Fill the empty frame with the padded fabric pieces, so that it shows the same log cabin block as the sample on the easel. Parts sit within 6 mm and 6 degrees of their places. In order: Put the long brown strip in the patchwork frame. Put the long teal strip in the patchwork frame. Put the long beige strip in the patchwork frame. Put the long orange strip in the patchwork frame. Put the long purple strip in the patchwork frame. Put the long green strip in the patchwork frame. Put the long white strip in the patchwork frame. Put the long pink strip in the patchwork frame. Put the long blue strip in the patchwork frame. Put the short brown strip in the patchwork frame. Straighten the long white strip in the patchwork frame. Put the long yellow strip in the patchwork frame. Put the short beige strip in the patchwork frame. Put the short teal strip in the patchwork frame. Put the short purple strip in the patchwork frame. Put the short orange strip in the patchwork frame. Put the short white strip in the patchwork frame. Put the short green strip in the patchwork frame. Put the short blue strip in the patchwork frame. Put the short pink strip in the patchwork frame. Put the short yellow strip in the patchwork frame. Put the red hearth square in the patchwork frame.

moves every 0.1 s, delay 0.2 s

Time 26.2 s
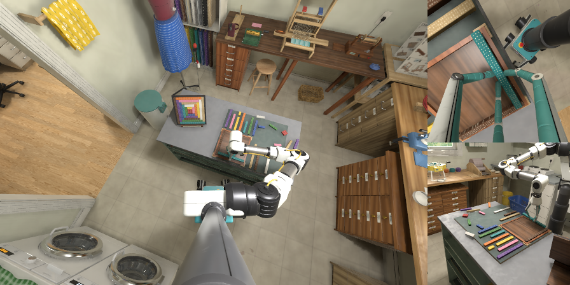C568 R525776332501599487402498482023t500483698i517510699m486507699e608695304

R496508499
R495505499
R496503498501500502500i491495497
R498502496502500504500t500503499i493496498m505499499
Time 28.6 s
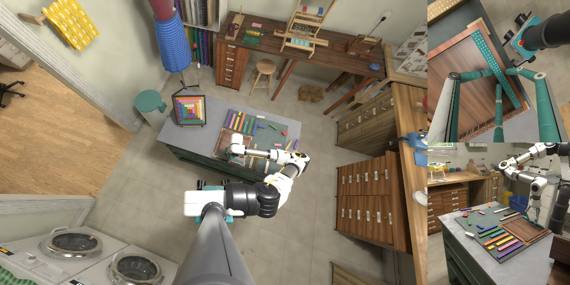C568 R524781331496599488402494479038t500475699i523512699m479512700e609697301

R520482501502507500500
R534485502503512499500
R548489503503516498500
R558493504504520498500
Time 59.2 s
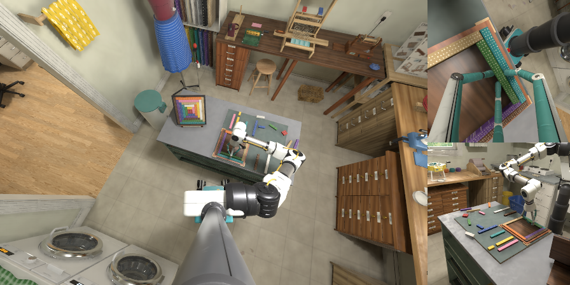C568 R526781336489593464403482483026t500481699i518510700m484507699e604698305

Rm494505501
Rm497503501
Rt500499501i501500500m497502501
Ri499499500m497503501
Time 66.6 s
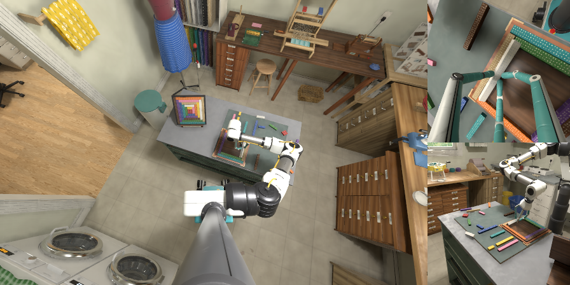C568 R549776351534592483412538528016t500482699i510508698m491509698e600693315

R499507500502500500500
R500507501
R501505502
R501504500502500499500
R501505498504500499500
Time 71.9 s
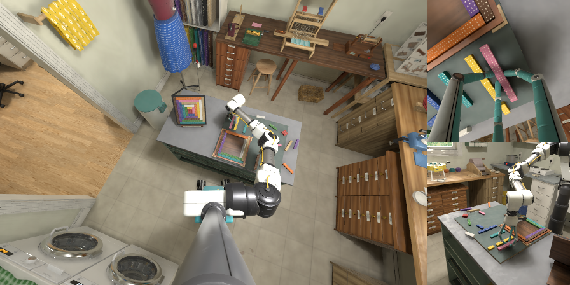C568 R534780415500600500480500598022t500483699i517510700m486506699e571695331

R499478474500473493500e523490495
R500485466500465491500m506501499
R500490461501460490500i490494497m507497498
R500494459502457489500
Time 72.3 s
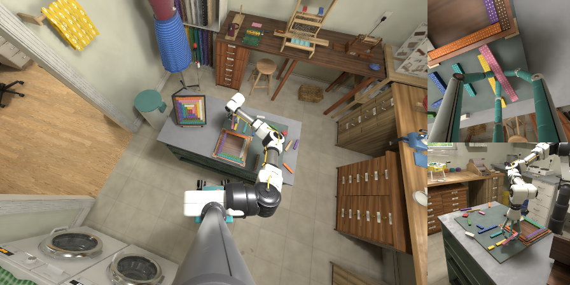C568 R535773411505600501464501593022t500483699i517510700m487506698e577692330

R500497457504455489500
R501499456505455490500
R501500456506455491500
R502500456507456492500
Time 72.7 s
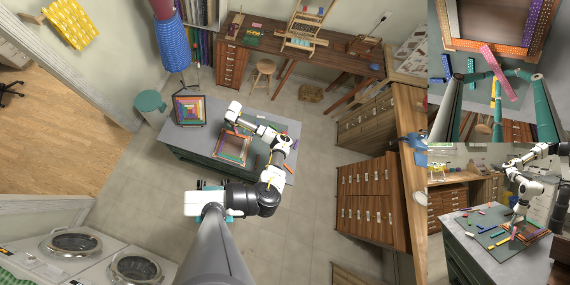C568 R536771399514599508426505567021t500483699i517510700m487505699e587691325

R502501456508456493500e541491469
R502504459508459495500t500505498m507500498
R502506463508463496500
R501508472506472498500
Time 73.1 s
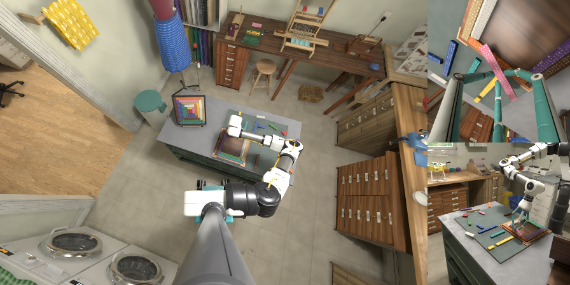C568 R537771385515595527402511517021t500483699i517510700m487505699e599690317

R501508480504480499500
R500506488
hold
hold
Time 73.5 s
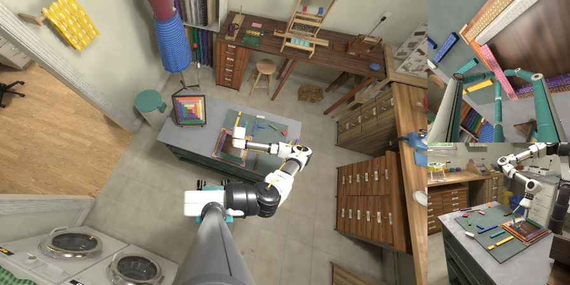C568 R537774377507593537402513487021t500484698i518510700m487506699e608689308

Rt500503499
hold
R499499499
R500502500
R500508501501499500500
R502511501
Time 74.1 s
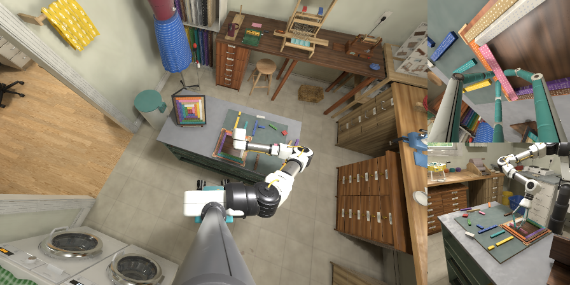C568 R537774377507593537402513485021t500484698i518510700m487506699e610688307

R503509500
R503505500500499499500
R501504500499500497500
R499504501499500496500t500504499m506498498
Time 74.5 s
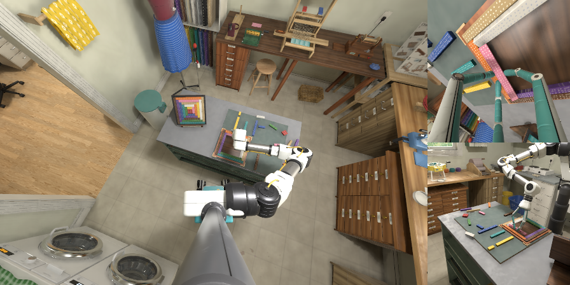C568 R537777377506592538402513484021t500484698i518510700m487506699e610690306

R498503502499500495500
R499502502499500496500t500502500i495497499m503499499
Rt500499500i501500500m500501500
Rm499501500
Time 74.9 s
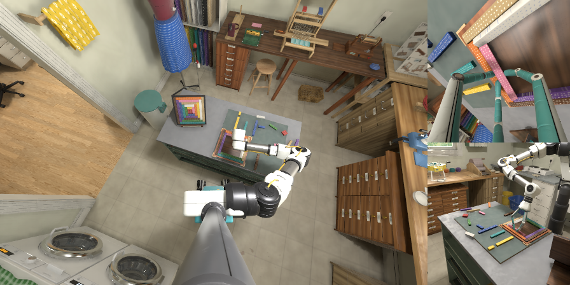C568 R538779378509593537403516483021t500484698i517510700m487506699e608690307

Rt500498500i501501500m499501500
Rt500498500i501501500m498502500
Rt500497500i502501500m497502500
Rt500495500i503501499m492506500
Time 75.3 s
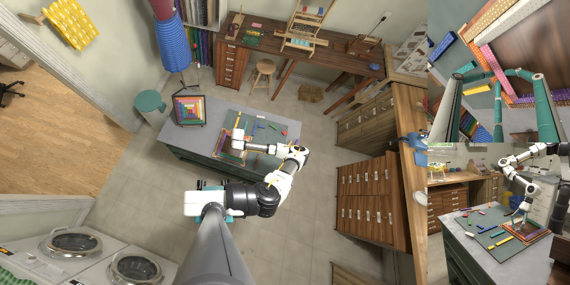C568 R538779378511593536403518483024t500483698i519511700m486506698e607691308

Rt500495501i502501499m492506501
Rt500496501m495504501
Rm499501501
hold
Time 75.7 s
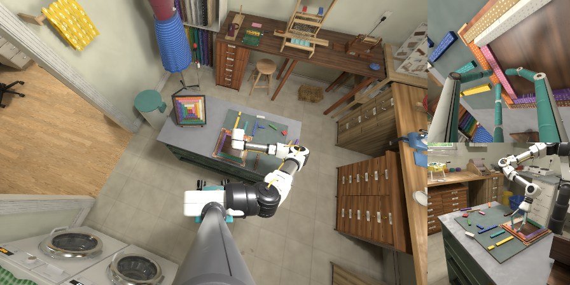C568 R538780378511593536403518483036t500477699i522513700m479512699e607691308

hold
R499493499
R500487500
R505483503498502500500
R512484507497505501500
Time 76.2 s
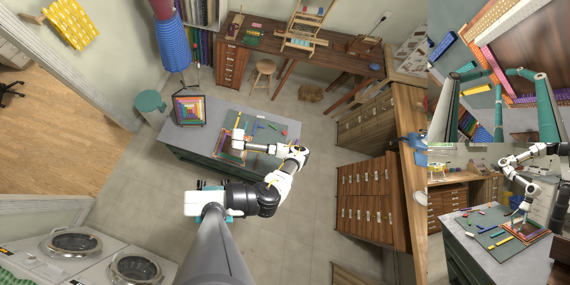C568 R538779378511593536403518483038t500475699i522513700m478513700e607691308

R525487515494510502500
R538490522491514504500
R550492528488518506500
R558494532487520507500e507479503
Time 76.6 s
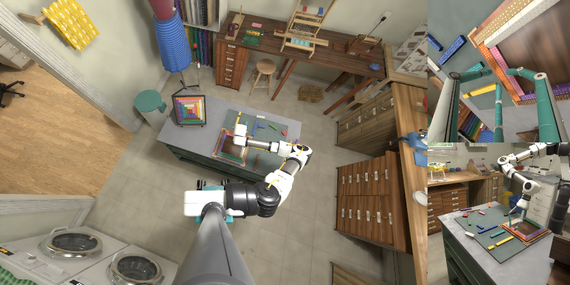C568 R544775381512594531402516489038t500475699i522513700m478513700e609688309

R561496534486522508500
R562498535487522509500
R559501532488521509500
R553503527490519509500
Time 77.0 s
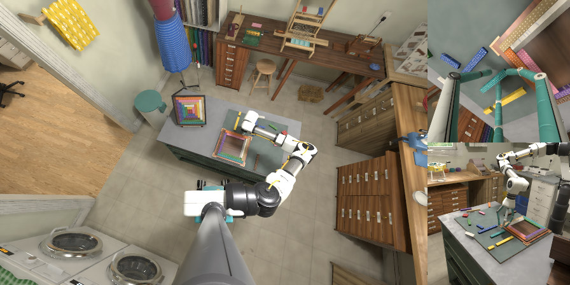C568 R562774390510599514401509510038t500475699i522513700m478513700e610682310

R540505520493514507500
R527506514495510505500
R514505507
R506502503
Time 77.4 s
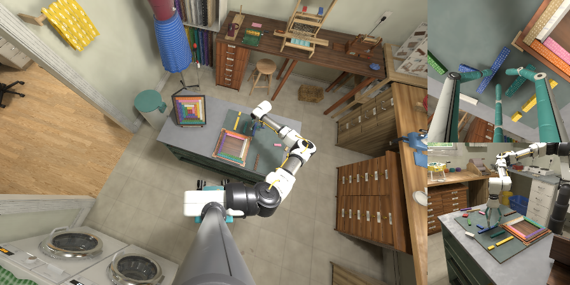C568 R578776398502600501404501529038t500475699i522513700m478513700e608680313

hold
hold
hold
R499507499
R500514499
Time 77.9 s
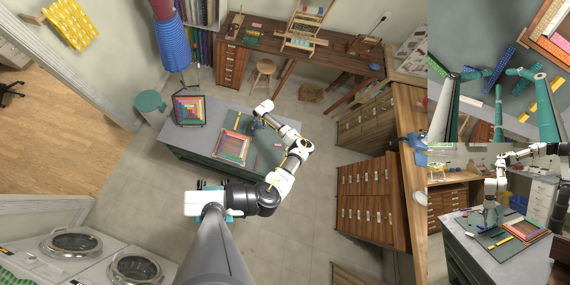C568 R581777400500600500405500532038t500475699i522513700m478513700e606681314

R499517499
R499513499501501500500t500502500i498498500m503499500
R499508499t500504500i496497500m505498500
Rt500504500i496497500m505497500
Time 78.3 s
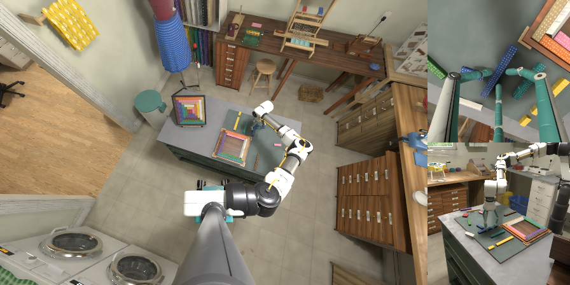C568 R581781400500600500405500532038t500475699i522513700m478513700e605682315

Rt500504500i495498500m504497500
Rt500504500i495498500m504498500
Rt500502500i497498499m503498499
Rt500506498i493496497m508495497
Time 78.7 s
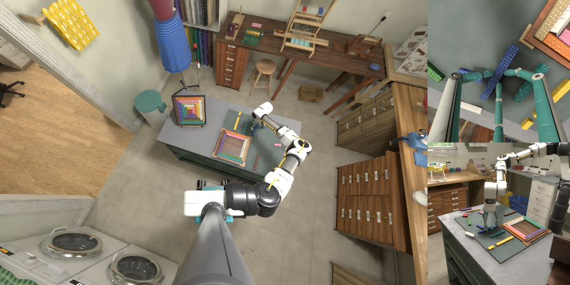C568 R581783400500600500406500533028t500479699i518510700m483510700e605683314

Ri493495497m508494497
R499497499t500508498i493495498
R499491499t500508498i497495499m503494499
R498484498i499495499
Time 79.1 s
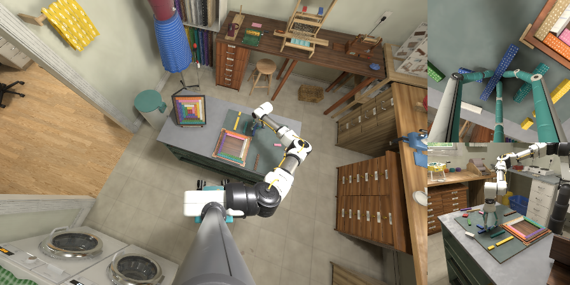C568 R581783400500600500406500533021t500480699i513509698m488509698e605683314

R493476495500500501500t500507498i499494499m501495499
R486472490500500502500e510488495
R473474482500500504500e513489491
R460478474501500507500i499494499m501494499e515492487
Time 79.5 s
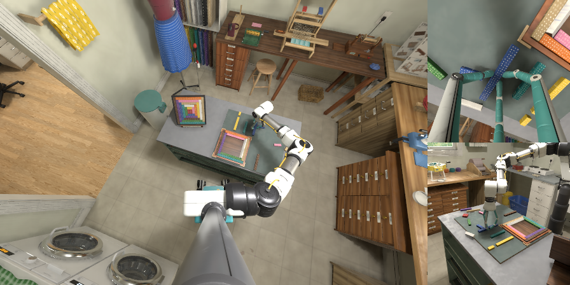C568 R580779400500600501406500533020t500481699i512509698m489508699e606682314

R448485467501500509500e514497485
R441490463501500510500
R437494461501500511500i500494499m500493499
R435497460502500511500
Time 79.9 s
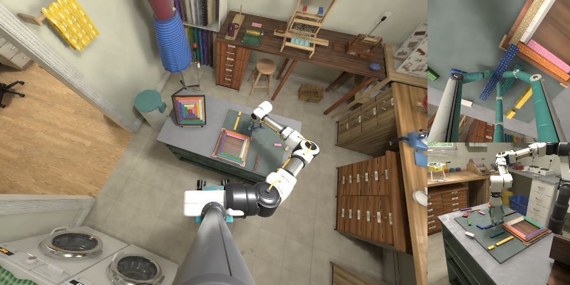C568 R569772393494600502406493533020t500480699i512508698m489508699e611679310

R435499459502500512500
R434499459502500512500
R435500459501500512500
R435501460501500512500
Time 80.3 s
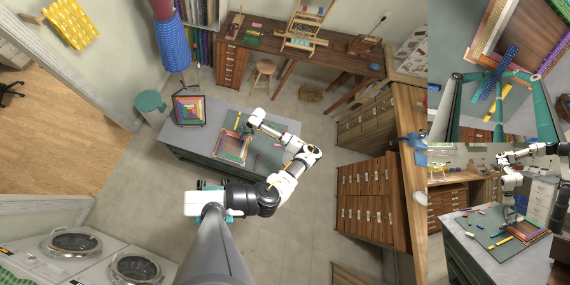C568 R550771382484599504407483533020t500480699i512508698m488508699e614681305

R440504462501501511500e499513493
R446506466501500510500
R459507473501500507500
R471508481501500505500
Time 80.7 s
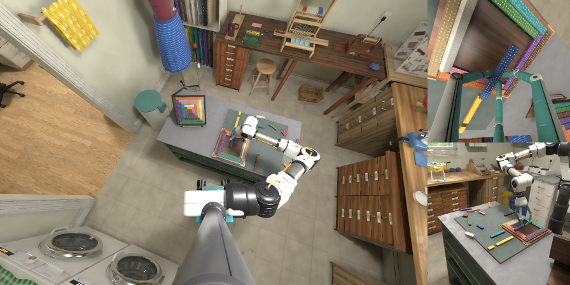C568 R526772368470595506410470532020t500480699i512508698m488508699e614685303

R483506489
hold
R497501498500500501500
R499499499
